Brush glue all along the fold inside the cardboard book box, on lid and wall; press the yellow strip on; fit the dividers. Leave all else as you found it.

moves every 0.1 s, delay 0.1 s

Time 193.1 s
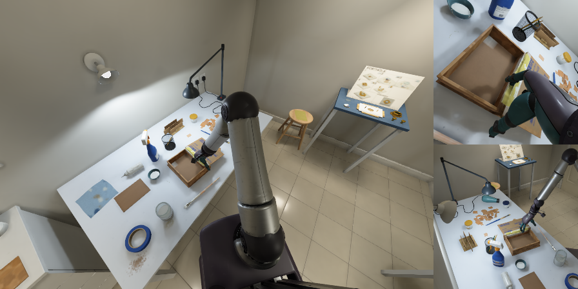C550 R478694373514598487430519568096t515487623i524605624m507606625r490540566l478539559e517560329

R504487495
R508494492
R507506493m500499500
R505514497
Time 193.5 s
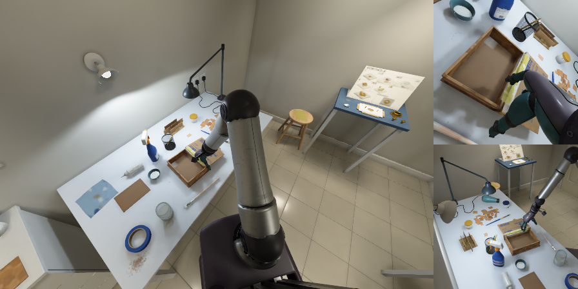C550 R480691371515598486430520568096t515487623i524605624m507607625r490540566l479539559e516557326

R502513498
R501507499
hold
Rm499502501
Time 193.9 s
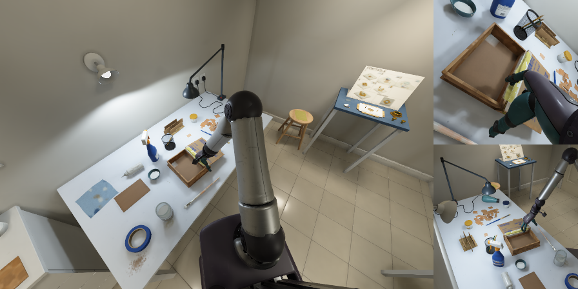C550 R480694371514598487430520568096t515487623i524605624m507605625r490540566l479539559e519560329

hold
R502502498
R502494499
R502487498m500503501
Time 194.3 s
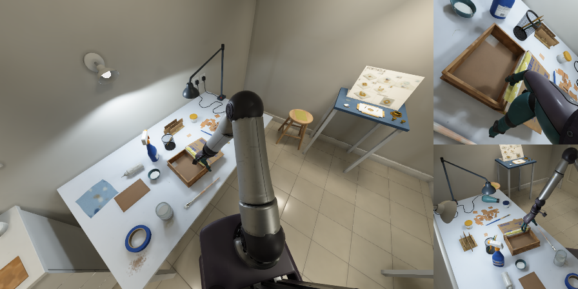C550 R480694371514598487430519568096t515487623i524605624m506605625r490540566l478539559e520560330

R505487496
R507494492m500499500
R507506493
R505514496
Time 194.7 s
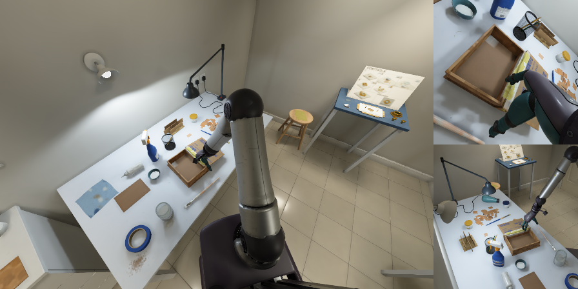C550 R482691370515598486430520568096t515487623i524605624m506606626r490540566l478539559e519557327

R502513498
R501507499
hold
Rm500502500
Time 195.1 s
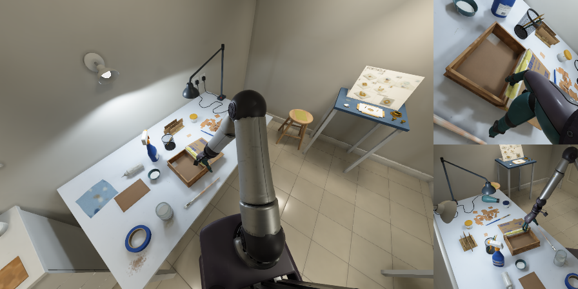C550 R481694370514598487430519568096t515487623i524605624m506605625r490540566l479539559e522559329

hold
R502502498m500503500
R502494498
R502487498m500504500
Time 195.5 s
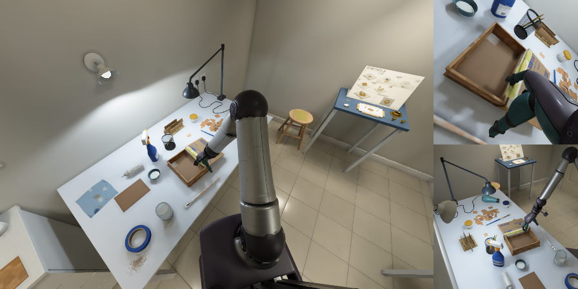C550 R482694370514598487430519568096t515487623i524605624m507605625r490540566l479539559e523559330

R504487495m500502500
R507494492m500499500
R507506493
R505514497
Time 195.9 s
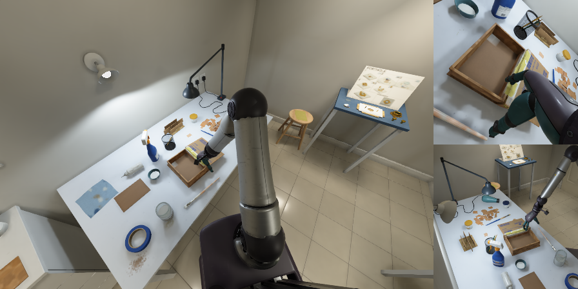C550 R483691368515598486430520568096t515487623i524605624m506607625r490540566l478539559e522557327

R502513499
hold
hold
hold
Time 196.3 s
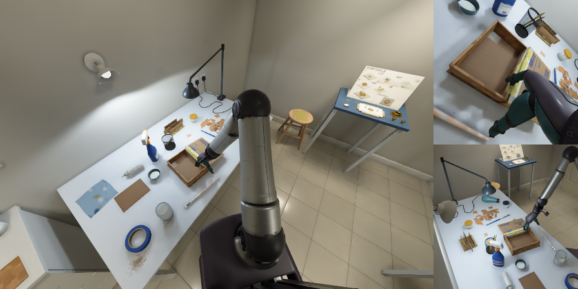C550 R483694368514598487430519568096t515487623i524605624m507605625r490540566l479539559e525559329

Rm500502501
R502502498
R502494498m499503501
R502487498
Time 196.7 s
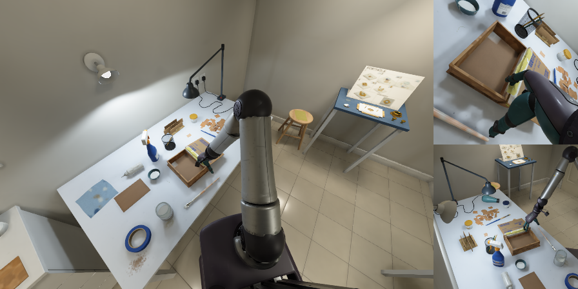C550 R483694368514598487430519568096t515487623i524605624m507605625r490540566l479539559e525559330

R501486498m499502500
hold
Rm500499500
hold
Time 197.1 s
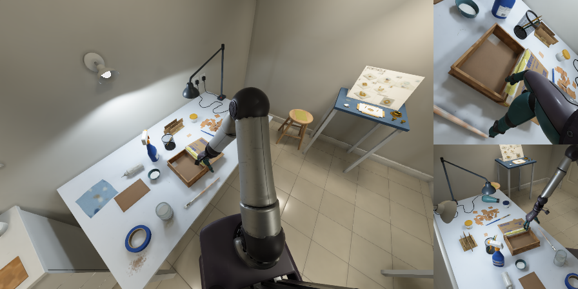C550 R484690367515598486430520568096t515487623i524605624m506607626r490540566l478539559e522556325

hold
hold
R504500496
R507503493
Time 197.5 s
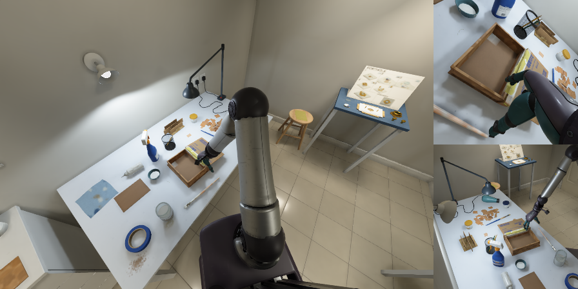C550 R484690367515598486430521568096t515487623i524605624m506607626r490540566l479539559e521555325

R507510493
R505515496
R502513498
hold
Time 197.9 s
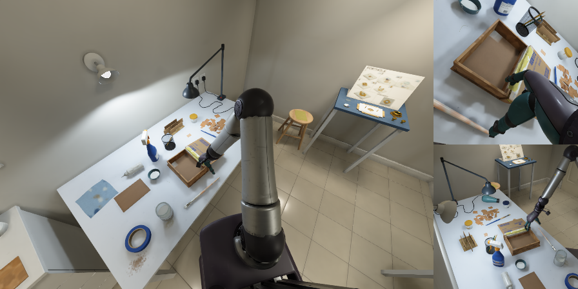C550 R485694366515598486430520568096t515487623i524605624m506606625r490540566l479539559e525557328

hold
Rm501502500
hold
R502502498
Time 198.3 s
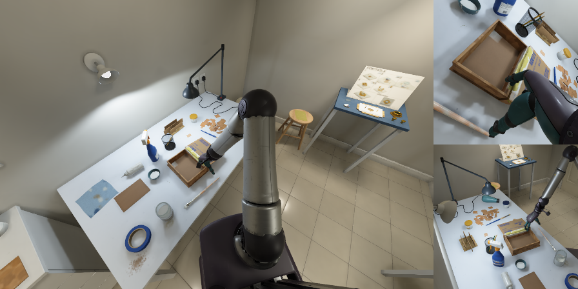C550 R485694366514598487430519568096t515487623i524605624m506605625r490540566l479539559e528559330

R502494498m500503500
R501487498
R500486498
R500490498m500499500
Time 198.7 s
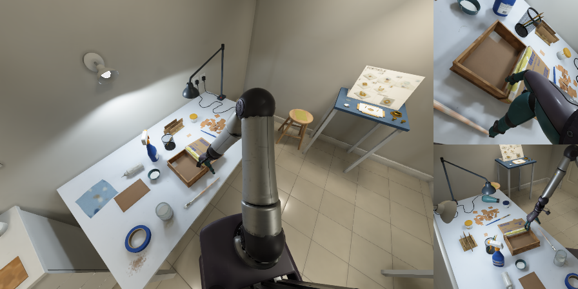C550 R485691366515598486430520568096t515487623i524605624m507608625r490540566l479539559e525556326

hold
hold
hold
hold
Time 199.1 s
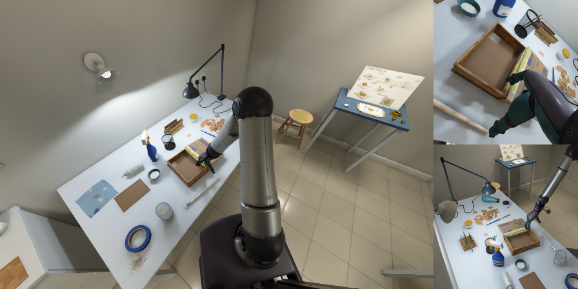C550 R485690366515598486430521568096t515487623i524605624m507606625r490540566l479539559e524555325

R504501497
R507503495
R507510495
R505515497
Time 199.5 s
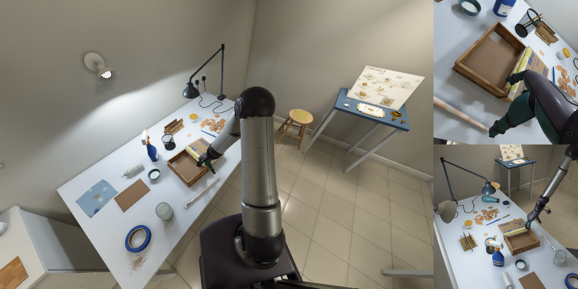C550 R487691365515598486430521568096t515487623i524605624m507606625r490540566l478539559e525555326

R502513499
hold
hold
Rm499502501
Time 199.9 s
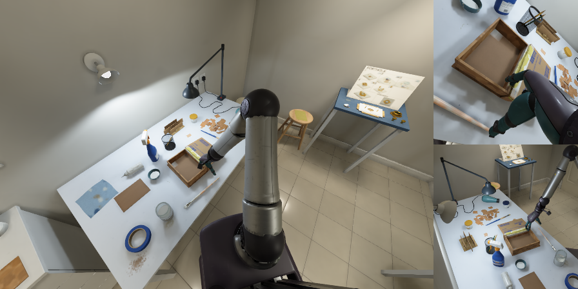C550 R487694365514598487430520568096t515487623i524605624m507605625r490540566l479539559e530559330

hold
R502502498
R502494498m499503500
R502487498m499504500
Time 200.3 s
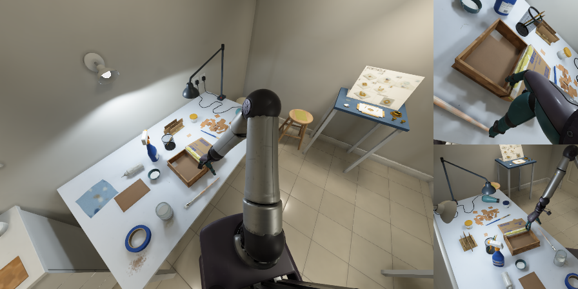C550 R487694365514598487430519568096t515487623i524605624m507605625r490540566l479539559e531559330

R504487496
R506494494m500499500
R506506494
R504514497
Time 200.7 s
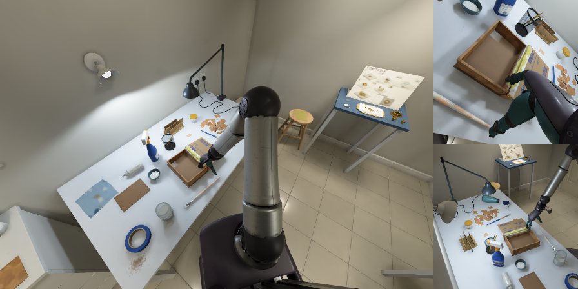C550 R488691363515598486430520568096t515487623i524605624m506607625r490540566l479539559e529556327

R502513498
R501507499
hold
hold
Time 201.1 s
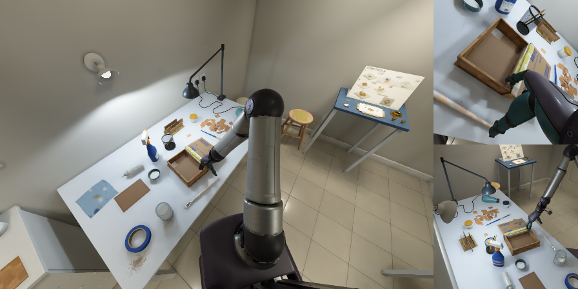C550 R488694364514598487430520568096t515487623i524605624m506606625r490540566l478539559e533559329

hold
R501502498m500502501
R501494498
R501486498
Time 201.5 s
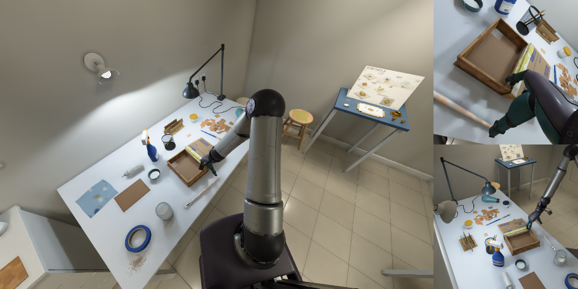C550 R488694364514598487430519568096t515487623i524605624m506605625r490540566l479539559e534559330

R501486498
hold
R501496499m500499499
hold
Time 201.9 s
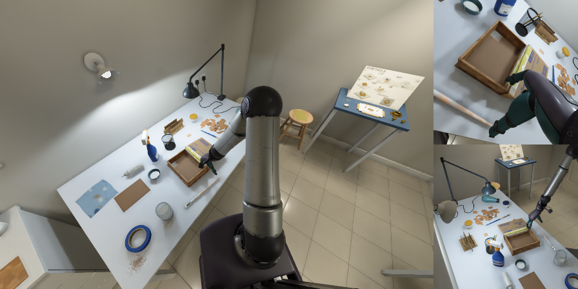C550 R489690363515598486430520568096t515487623i524605624m506607626r490540566l479539559e529555325

hold
hold
R506496505495500505500
R512493510490500510500
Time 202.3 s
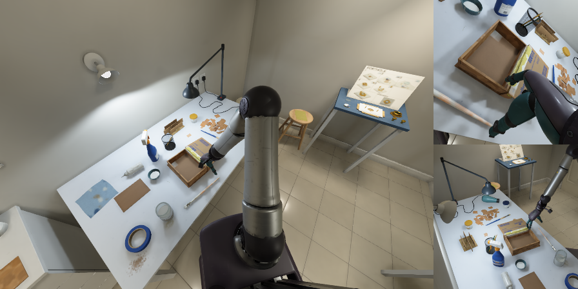C550 R489690363514598485429521568096t515487623i524605624m506606625r490540566l479539559e528554325

R515496513488500512500
R514503511489500511500
R509510507493500507500
R505513503
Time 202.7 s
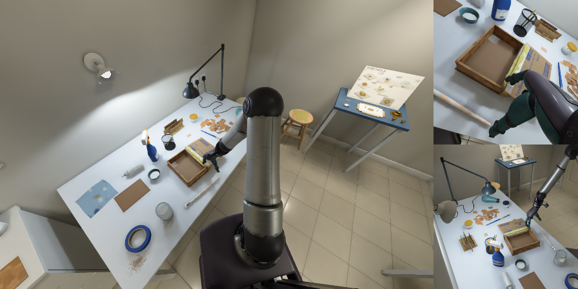C550 R492690367502596472427520565096t515487623i524605624m506606625r490540566l479539559e532558328

R501510500
R500505499
Rm500501501
hold
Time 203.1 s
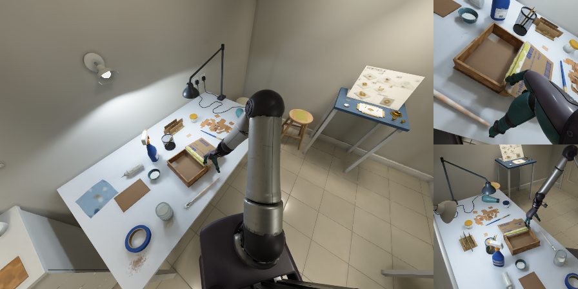C550 R493692368500596472427519565096t515487623i524605624m506605624r490540566l479539559e533560330

Rm500502501
hold
Rm500503501
R500502497
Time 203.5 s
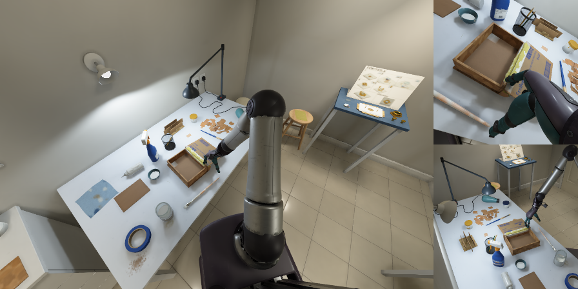C550 R493692368500596473427519566096t515487623i524605624m506605625r490540566l479539559e534560330

R500496497
R500491498m500504500
R497491501
R495496504m500500499
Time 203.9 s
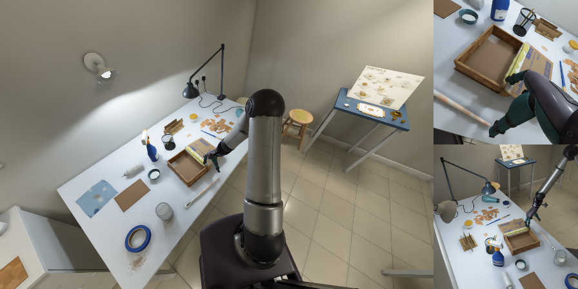C550 R493690367500596472427519565096t515487623i524605624m506608626r490540566l479539559e533559329

R495505504m500498500
R498511502
R500510500m500499500
hold
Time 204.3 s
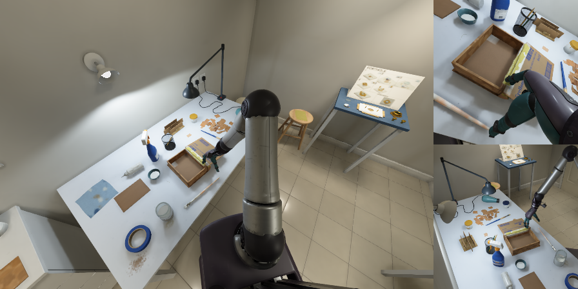C550 R491692369501596472427520565096t515487623i524605624m507606625r490540566l479539559e531559330

R501504498
hold
hold
Rm499502501
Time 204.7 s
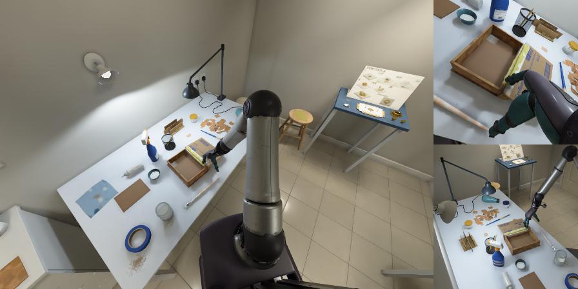C550 R491692369500596473427519565096t515487623i524605624m507605625r490540566l479539559e532560331

hold
R501502498e498502501
R501496498m498503501e496497498
R501491498
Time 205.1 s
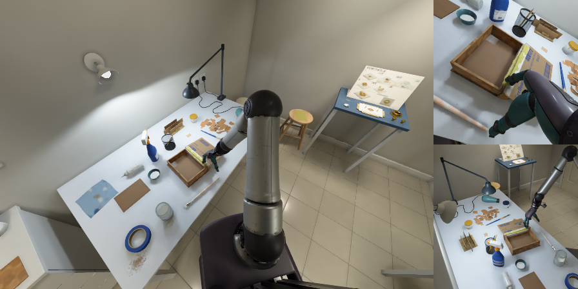C550 R491692369500596473427519565096t515487623i524605624m507605625r490540566l479539559e532560331

R497491501
R495496504m500499500
R495505504m501499499
R498511502m501499499
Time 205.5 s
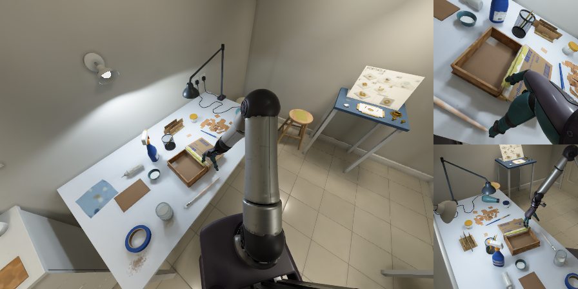C550 R490691370501596472427520565096t515487623i524605624m506607626r490540566l479539559e530559330

R500509500
R501505499
hold
Rm500501501
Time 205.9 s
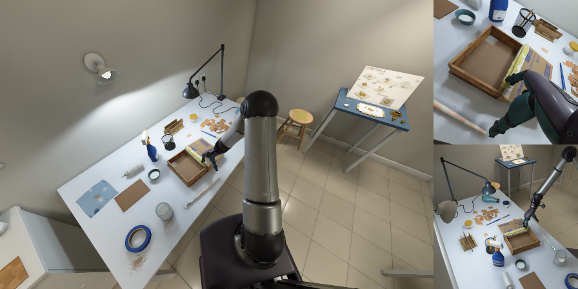C550 R489692371500596472427519565096t515487623i524605624m507605625r490540566l479539559e530561331

hold
Rm499502501
hold
R501502497
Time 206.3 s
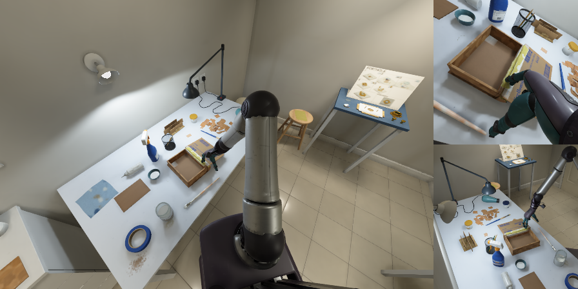C550 R489692371500596473427519566096t515487623i524605624m507605625r490540566l479539559e531561331

R501496498m499503501
R500491498
R497491501
R494496504
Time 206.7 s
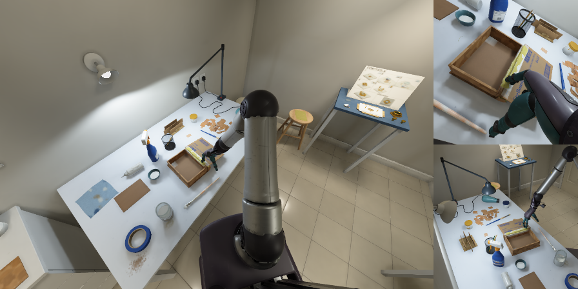C550 R489690371501596472427520565096t515487623i524605624m506608626r490540566l479539559e529559330

R495504505m500499499
R497510503
R500509500
R501505499m500499500
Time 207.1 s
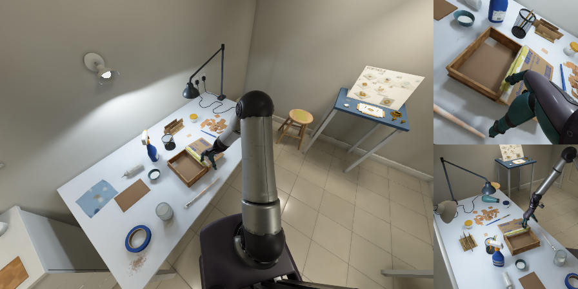C550 R488692372501596472427520565096t515487623i524605624m506606625r490540566l479539559e527561331

R501504498
Rm500500501
Rm500501501
hold
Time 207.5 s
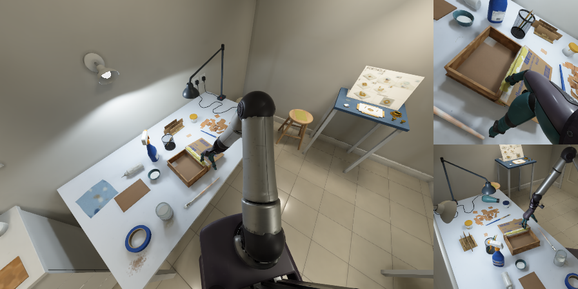C550 R488692373500596473427519565096t515487623i524605624m506605625r490540566l479539559e528561332

hold
R501502497m500502501
R501496497
R500491498e494494494
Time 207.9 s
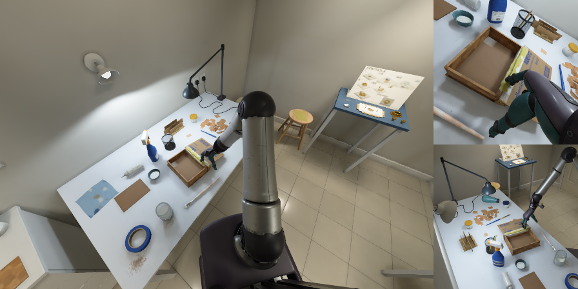C550 R488692373500596473427519566096t515487623i524605624m507606625r490540566l479539559e528561332

R497491501m499502500
R495496504m499500500
R496504504m500499500
R498510502
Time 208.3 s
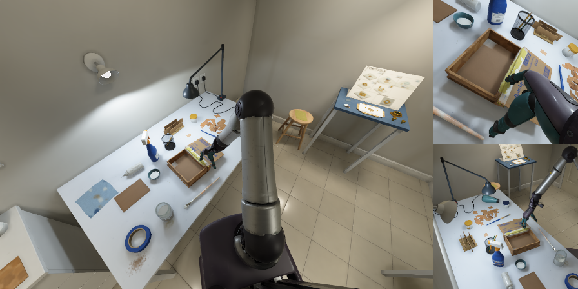C550 R486690373501596472427520565096t515487623i524605624m506607626r490540566l479539559e526560331

R500509500
hold
Rm500501500
hold
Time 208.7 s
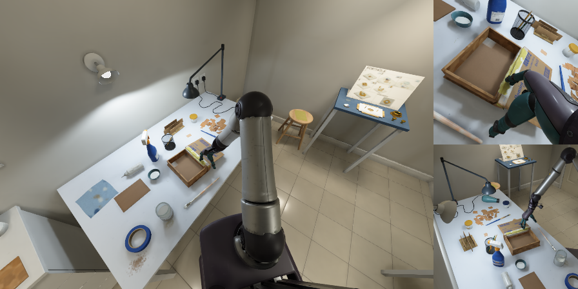C550 R486692374500596473427519565096t515487623i524605624m507605625r490540566l479539559e527562332

hold
Rm499502500
hold
hold
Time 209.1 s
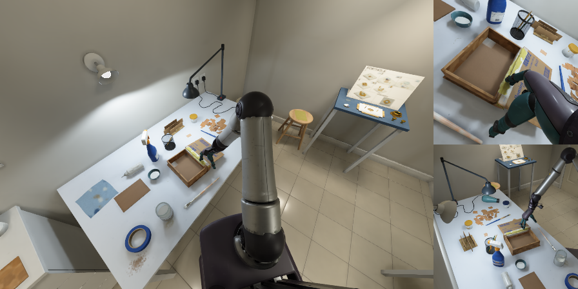C550 R486692374500596473427519566096t515487623i524605624m507605625r490540566l479539559e527562332

R501496498
R501490498m499503501
R500490498
R500493498m500499500
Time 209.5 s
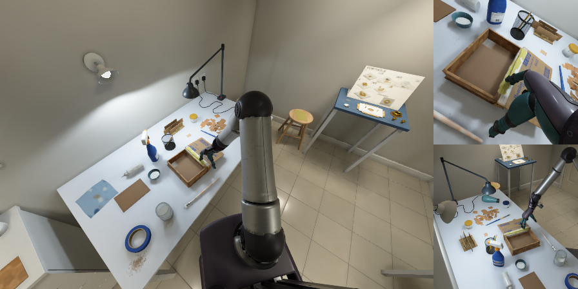C550 R486690374501596472427520565096t515487623i524605624m506608626r490540566l479539559e526560330

hold
hold
hold
R495495505
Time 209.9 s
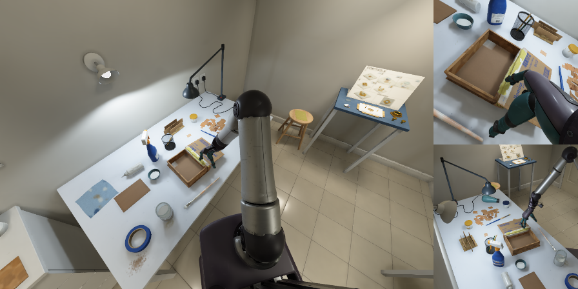C550 R486689374501596471427520565096t515487623i524605624m506606625r490540566l479539559e525560330

R490493511
R488498513
R490506511
R494512506
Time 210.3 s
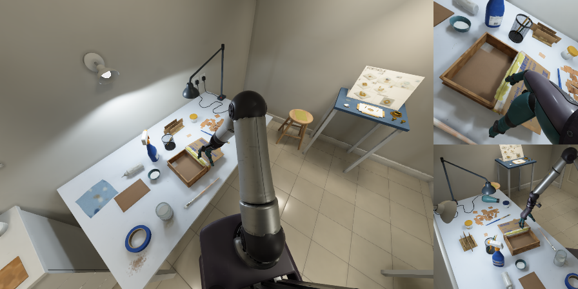C550 R483689377501596471427520565096t515487623i524605624m506606625r490540566l479539559e522560330

R498514502e503513511
R500510500
hold
hold
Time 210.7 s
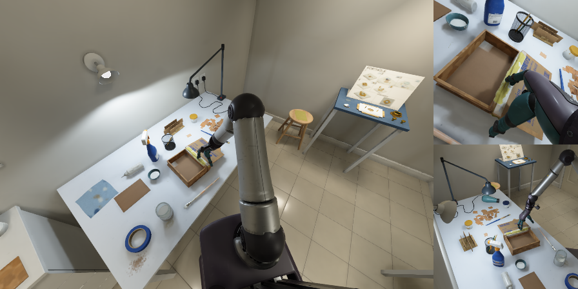C550 R482692379501596472427519565096t515487623i524605624m506605625r490540566l479539559e522564333

hold
Rm500502501
hold
hold
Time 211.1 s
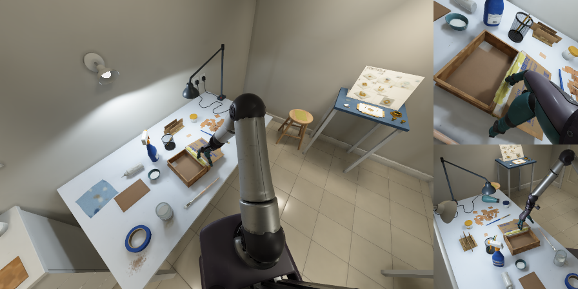C550 R482692379500596473427519566096t515487623i524605624m507605625r490540566l479539559e523564333

R501502497
R501497497m499503500
R500491498
R496491502m499503500
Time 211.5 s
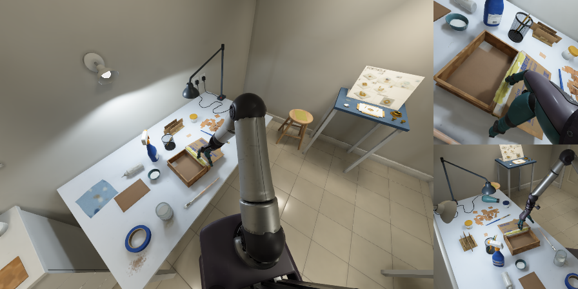C550 R482691378500596472427519565096t515487623i524605624m506607625r490540566l479539559e522563332

R493495506m499500500
R494504505m500499500
R497511503
R500510501
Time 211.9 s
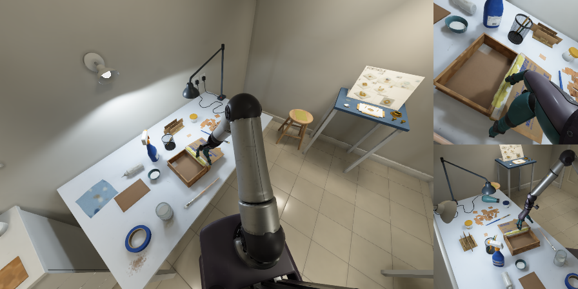C550 R480692380501596471427520565096t515487623i524605624m506607625r490540566l479539559e519564333

hold
Rm500501500
hold
hold
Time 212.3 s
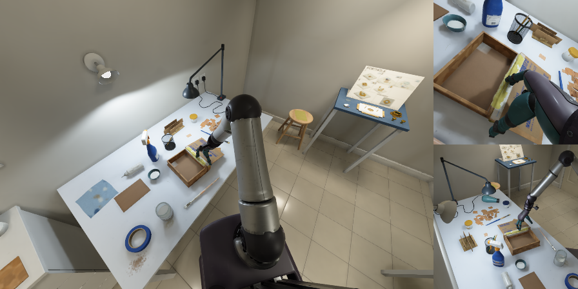C550 R479692381500596473427519565096t515487623i524605624m507605625r490540566l479539559e520565334

Rm499502501
Rm499503501
R501502497m498503501
R501496497
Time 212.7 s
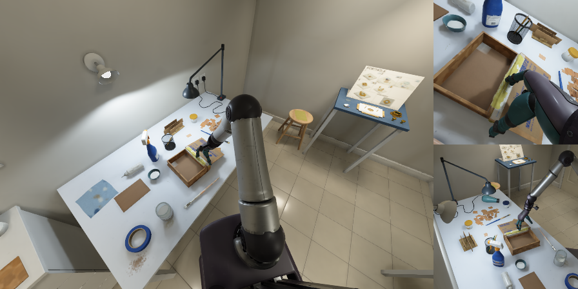C550 R479692381500596473427518565096t515487623i524605624m507605625r490540566l479539559e520565334

R500491498m498504500
R496491502
R493495506m500500499
R494504505m501498500
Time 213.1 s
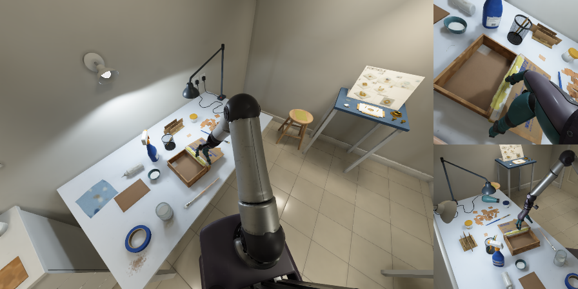C550 R479690381501596472427520565096t515487623i524605624m505609625r490540566l479539559e519564332

R497511503
R500510501
hold
hold
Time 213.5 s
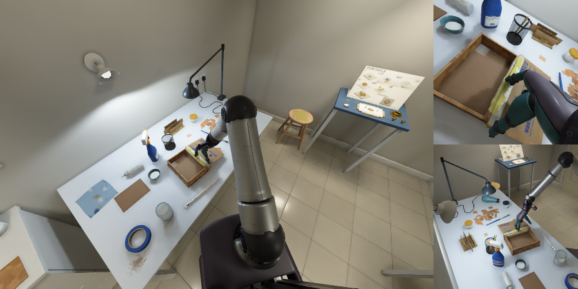C550 R477692383500596472427519565096t515487623i524605624m507605625r490540566l479539559e517566334

hold
Rm499502500
hold
R501503497
